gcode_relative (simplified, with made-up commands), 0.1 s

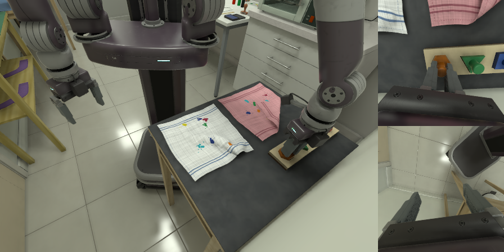R 300 -164 872, 1 0 -100, -87 50 -1, 94. L 378 475 823, -1 -1 -100, -35 94 -1, 20. Base. Camera 693 180 1256, -67 -2 -74, -6 100 2

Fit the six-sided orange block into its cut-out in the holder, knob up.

T2 G91 G1 X-0.1 Y-0.4 Z-2.6 A0.0 B0.0 C0.0 S0.4
